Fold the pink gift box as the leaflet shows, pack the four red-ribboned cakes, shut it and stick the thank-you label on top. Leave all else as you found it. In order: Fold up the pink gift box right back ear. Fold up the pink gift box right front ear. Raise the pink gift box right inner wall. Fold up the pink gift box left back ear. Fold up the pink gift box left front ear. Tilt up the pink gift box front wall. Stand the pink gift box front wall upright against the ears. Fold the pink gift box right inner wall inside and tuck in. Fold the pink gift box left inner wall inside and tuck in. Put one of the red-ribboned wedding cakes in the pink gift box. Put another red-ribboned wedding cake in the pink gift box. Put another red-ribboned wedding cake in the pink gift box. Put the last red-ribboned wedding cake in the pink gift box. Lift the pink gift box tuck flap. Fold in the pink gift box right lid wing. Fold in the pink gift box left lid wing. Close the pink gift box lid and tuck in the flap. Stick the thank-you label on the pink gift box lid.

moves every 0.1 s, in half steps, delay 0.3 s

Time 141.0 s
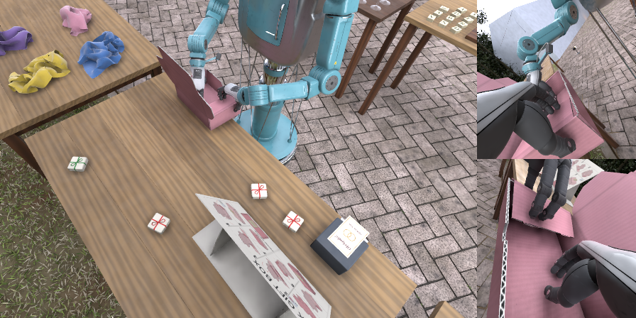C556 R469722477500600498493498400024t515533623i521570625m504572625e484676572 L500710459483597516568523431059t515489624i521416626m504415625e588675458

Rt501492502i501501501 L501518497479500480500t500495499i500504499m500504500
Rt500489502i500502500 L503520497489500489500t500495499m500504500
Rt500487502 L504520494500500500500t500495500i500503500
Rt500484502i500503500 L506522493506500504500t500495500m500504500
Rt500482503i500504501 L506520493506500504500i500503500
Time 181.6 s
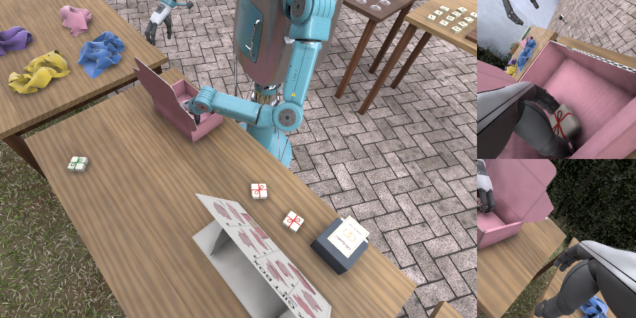C556 R424687529490599489434486427073t515503624i521590626m504591625e468622618 L460720441490599490571500429065t515493625i521413626m504413625e547668406

L500456500
L499416498
L499396498
L506398493t500503500i500497500m500497500
L528426468500492500500t500506500i500494500m500494500
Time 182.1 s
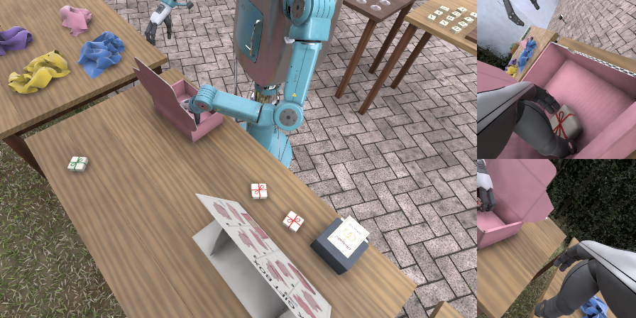C556 R424686529490599489434486427073t515503624i521590626m504591625e468622618 L460717441490599490571500429065t515493625i521413626m504413625e548669407

L552458441500482500500
L568486427502476499500e588474466
L571500421502474499500
L570506420500474500500
L570504420499474498500
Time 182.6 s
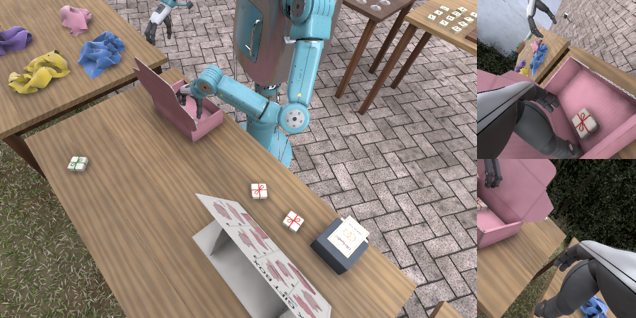C556 R424687529490599489434486427073t515503624i521590626m504591625e468622618 L465696435491599489575500434075t515498625i521408626m504408625e552663398

L572504421499476498500
L572504421500476500500e588434479
L572504421500476500500e585430487
L572504419499474498500e578434496
L572506419497474499500e570444509
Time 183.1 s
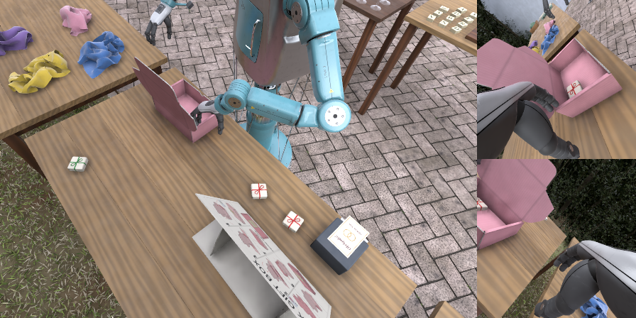C556 R424686529490599489434486426073t515503624i521590626m504591625e468622618 L484696414494599488588500453077t515499625i521408626m504407625e577651390

L572506421497474499500e569460525
L572506419499476498500e564474533
L574506418499474498500e558484540
L574504418500474500500e550490541
L572504419498474501500e544504547
